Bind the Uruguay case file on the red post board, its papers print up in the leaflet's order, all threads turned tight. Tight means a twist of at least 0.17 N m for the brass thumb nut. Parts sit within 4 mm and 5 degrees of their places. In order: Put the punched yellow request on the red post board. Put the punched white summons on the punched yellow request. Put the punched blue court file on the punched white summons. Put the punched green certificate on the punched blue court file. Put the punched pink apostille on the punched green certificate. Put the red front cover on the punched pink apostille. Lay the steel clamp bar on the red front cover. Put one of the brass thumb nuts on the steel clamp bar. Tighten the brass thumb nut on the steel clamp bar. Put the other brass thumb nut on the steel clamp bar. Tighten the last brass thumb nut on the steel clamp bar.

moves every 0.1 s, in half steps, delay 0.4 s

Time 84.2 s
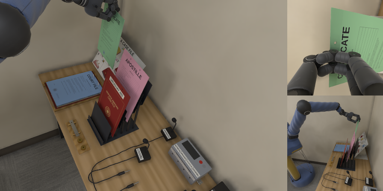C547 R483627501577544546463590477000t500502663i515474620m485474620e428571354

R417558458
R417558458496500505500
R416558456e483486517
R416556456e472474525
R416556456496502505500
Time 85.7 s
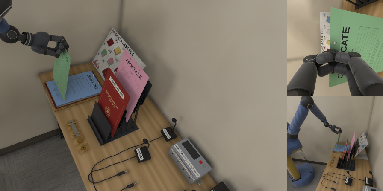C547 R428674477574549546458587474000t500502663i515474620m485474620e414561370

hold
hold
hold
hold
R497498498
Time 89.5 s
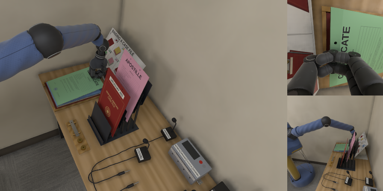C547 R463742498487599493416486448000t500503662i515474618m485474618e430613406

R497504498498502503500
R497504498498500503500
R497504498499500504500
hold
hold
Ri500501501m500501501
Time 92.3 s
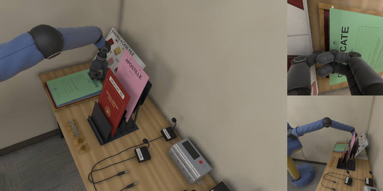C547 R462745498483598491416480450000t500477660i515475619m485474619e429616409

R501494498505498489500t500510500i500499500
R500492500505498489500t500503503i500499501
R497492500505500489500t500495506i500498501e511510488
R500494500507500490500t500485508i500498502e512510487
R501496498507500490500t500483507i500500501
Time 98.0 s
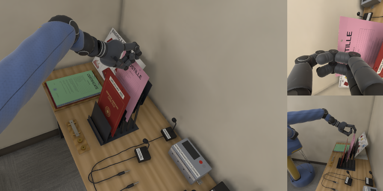C547 R515637427574550545457586474000t500482667i515474619m485475619e430585282

hold
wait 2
R508508506500500497500
R521520512500502497500
R521528515
R513528509
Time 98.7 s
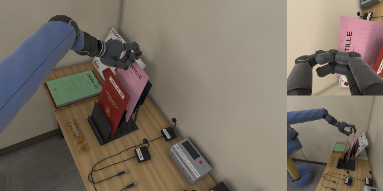C547 R515637427574550545457586474000t500482667i515474619m485475619e430585282

R502522501
R495516496
R491510496501500498500
R491506496501500496500
R492502494502500494500
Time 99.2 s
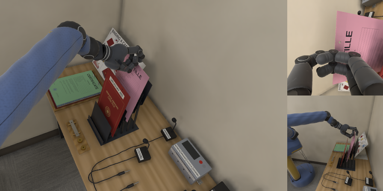C547 R520644430575550544457587474000t500482667i515474619m485475619e433588285

R492502494504500495500
R492500494504500495500
R492500497504500495500
hold
R497498498
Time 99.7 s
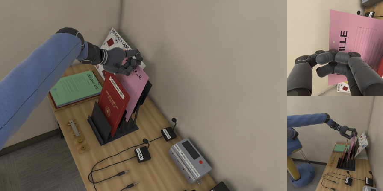C547 R518647429576547544460588475000t500482667i515474619m485475619e434589284

hold
hold
Rt500512499
Rt500518493
Rt500518492
Rt500517491
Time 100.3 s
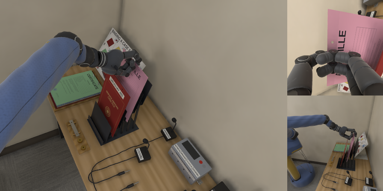C547 R518647429577544545462590477000t500482667i515474619m485475619e434590283

Rt500516490
Rt500516490
Rt500516490
Rt500516489i500500501m500499501
Ri500500502m500498502
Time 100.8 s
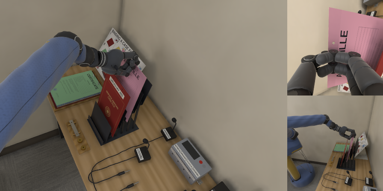C547 R518647429577544545462590477000t500500661i515475619m485475619e433590283

Rt500516490i500499503m500498503
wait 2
R496496505
R495486511501500498500
R488480523502500497500
R480478535
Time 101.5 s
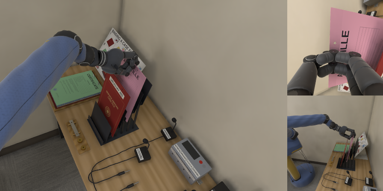C547 R518646429577545545462590477000t500503662i515475619m485474619e433590283

R468484551
R459492564
R449496577
R444496585
R444496588
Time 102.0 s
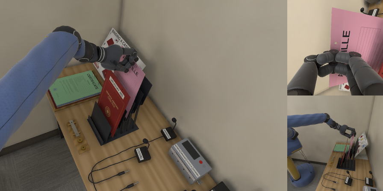C547 R516644434577544546463590477000t500504662i515475620m485475619e434589286

R445496586e529522593
R447496577e526524588
R454496568e514512579
R456494564501500498500
R454494563
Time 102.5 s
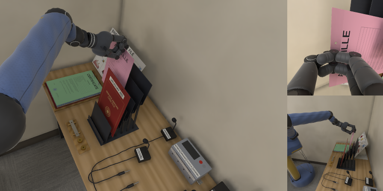C547 R503643455578544546463590477000t500504662i515475620m485475620e440588307

R454494563
R452496564
R443500565
R432506560
R417516544499498502500
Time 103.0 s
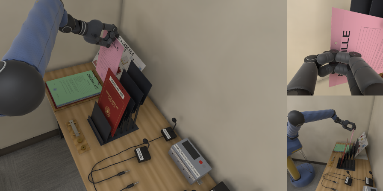C547 R491643474578543545463590477000t500504662i515475620m485475620e441587329

R405524523498498503500
R402530496499498504500
R404536475499498504500e476474527
R408538463498500506500e469466522
R409538459496500505500
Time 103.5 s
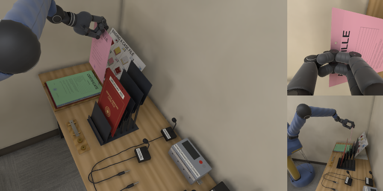C547 R472646492578544546463590477000t500504662i515475620m485475620e431575353

R409540459496500505500
R412542458496500505500
R418544460496500505500
R429546466496500505500e471482536
R447550474e455470542
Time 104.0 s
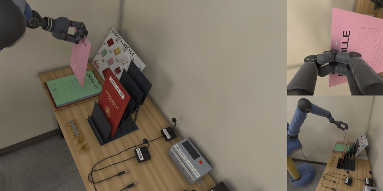C547 R449656486576546546461589476000t500504662i515475620m485475620e424568358

R467548484498500503500e462478539
R484538491
R495528494
hold
R498500496
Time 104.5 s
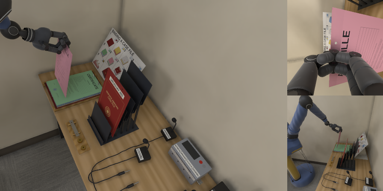C547 R430669477574549546458587475000t500504662i515475620m485475620e414560368

hold
R497494498499500502500
hold
hold
hold
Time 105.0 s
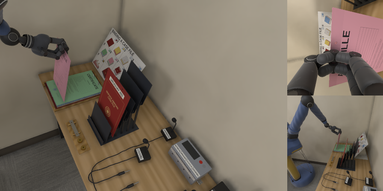C547 R428676476574550546458587474000t500504662i515475620m485475620e411559373

hold
R497498498
R498498496
hold
hold
hold
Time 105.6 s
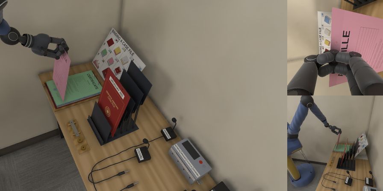C547 R428676477573550545457586473000t500504662i515475620m485475620e412559372

R497504500498500503500
R502512504496498509500
R519520514492498514500
R541522525489498519500
R560528536485500524500
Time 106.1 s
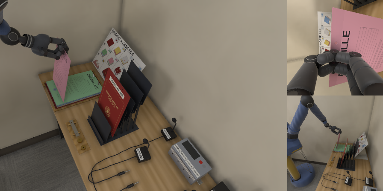C547 R428676476573551545457586473000t500504662i515475620m485475620e412560372

R568532542485500528500
R570542546482498532500
R567550544481498533500
R564556538482498532500
R559562535482500532500
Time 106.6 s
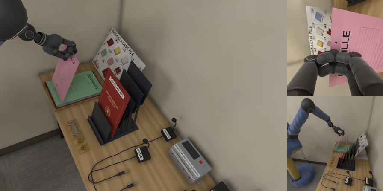C547 R440685484562569538442573464000t500504662i515475620m485475620e426572365

R549566528482500532500
R541570525482500532500
R532572518482500532500
R523572512482498532500
R516576509482498532500
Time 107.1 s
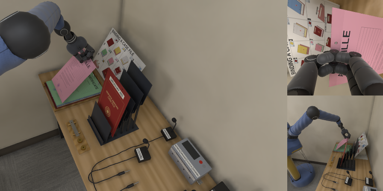C547 R456700494540588525425547454000t500504662i515475620m485475620e433584369

R513578507482500532500e485548583
R508578503483500530500e476544588
R504570501485500528500e478552582
R501560498486500522500
R500548497490500517500
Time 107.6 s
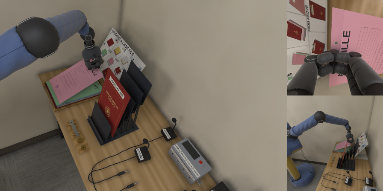C547 R463724498508599506416510447000t500504662i515475620m485475620e432598390

R498534496493500513500
R498520496496500509500
R497508498
hold
hold
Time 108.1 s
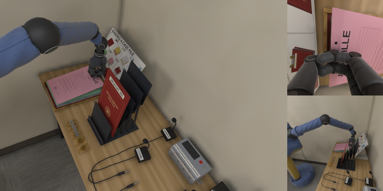C547 R463740498488599494416487447000t500504662i515475620m485475620e428609406

hold
hold
R498500496500502503500
R498504496499502504500
R498506496
R497504498499500502500i500499498m500499498
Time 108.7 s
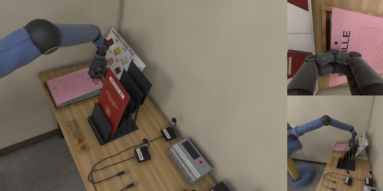C547 R463742498486599493416484447000t500504662i515475620m485475620e427610408

R498500496i500498497m500499497
Ri500497497m500498497
R498494496502500501500i500495497m500497497
Ri500494497m500496497
Ri500494498m500495497
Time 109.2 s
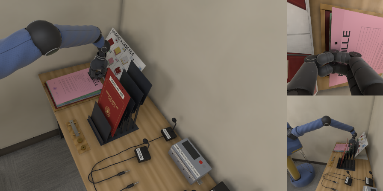C547 R462744498484598492416482448000t500504662i515476619m485475620e427612409

hold
R498496499t500490508i500501500m500499500
Rt500486507
Rt500490502
Rt500491501m500500499
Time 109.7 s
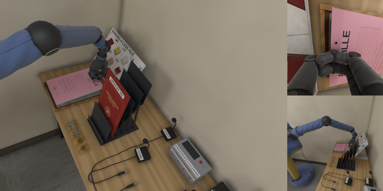C547 R463744498483598492417481448000t500504662i515474619m485475619e427612408

Rt500491501
Rt500491500i500499500
hold
Rt500492500
Rt500492500
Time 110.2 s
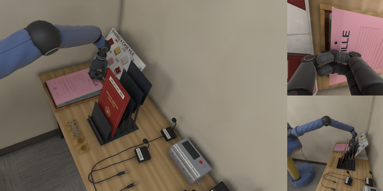C547 R462743498483598492417481448000t500495664i515475619m485474619e427612409

Rt500490501
Rt500490502
Rt500492499
Rt500492499
Rt500496499
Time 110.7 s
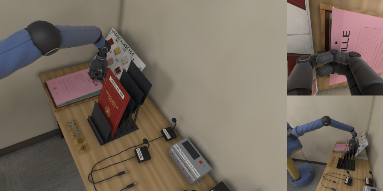C547 R463744498483598492417481448000t500486662i515475619m485474619e427612408

Rt500503497
Rt500510496
R497496498500500497500t500516495
R498494499502500494500t500514497
R498492499506500492500t500512499
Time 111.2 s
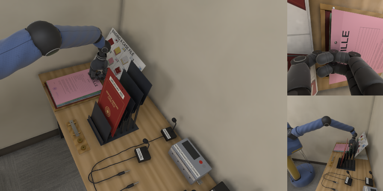C547 R463744498483598492417481448000t500477660i515474619m485474619e428612408

R498492499507500490500t500506503
R500494500504500491500t500496508i500501501
R500496500504500491500t500485510
R500496500505500489500t500479511
R501496498507500490500t500482507i500500499
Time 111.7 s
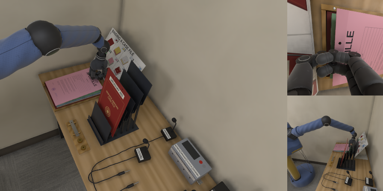C547 R463744498487599494416486448000t500493658i515474619m485474619e429611406

R503500500506500492500t500485504i500500499
R503502500504500491500t500497499
R499494502505500489500t500507497
R499490502505500489500t500510497
R500492500506500492500t500508497
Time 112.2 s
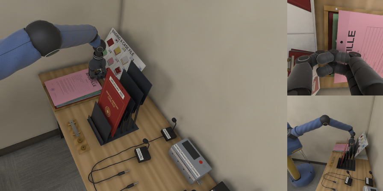C547 R464743498496600499415496447000t500474670i515475619m485474619e431609402

R501496498506500492500
R501498498504500491500t500502499
R501496498505502489500
R498484499505500489500
R500466497506500492500
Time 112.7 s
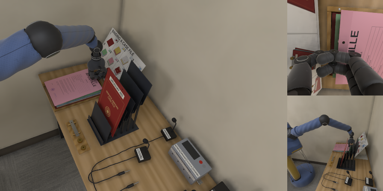C547 R465743499504600503415505448000t500481666i515475619m485474619e432607398

R498454499505500494500
R497458498504500495500
R496472499502500497500
R497488498
hold
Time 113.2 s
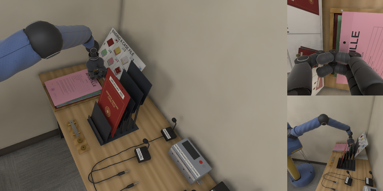C547 R466739500512599508416515448000t500482666i515475619m485474619e433603394

R498496499
hold
hold
R495496496501500498500
R482498487501500496500
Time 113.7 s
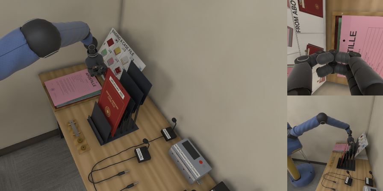C547 R466735500514599509416517449000t500482666i515475619m485474619e433601392

R465500477502500494500
R444500465506500492500
R428502453508500489500e522500456
R415504446508500486500e519500460
R411504446508498486500e512496469
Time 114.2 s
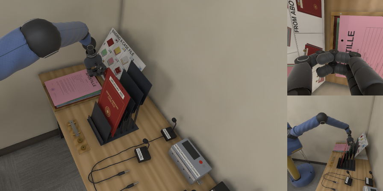C547 R463735498516598510416519449000t500482666i515475619m485474619e433601392

R409506444507498487500
R411506443507500487500
R411508443507500487500
R411506443508500486500
R411506443508500486500
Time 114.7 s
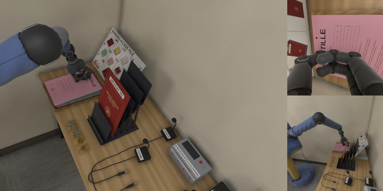C547 R441737485528594518420533450000t500482666i515475619m485474619e437597379

R411506443507500487500
R411508443507500487500
R411508443508500486500
R412508444507500487500
R418508446505500486500e444498588
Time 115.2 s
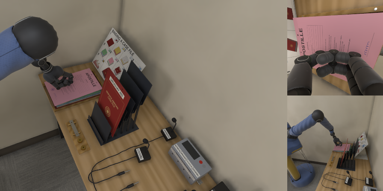C547 R418740470540588525425547453000t500482666i515475619m485474619e433592383

R434514458505500489500e464526578
R457524471503500492500e474534567
R481530486
R495528496
R506516502
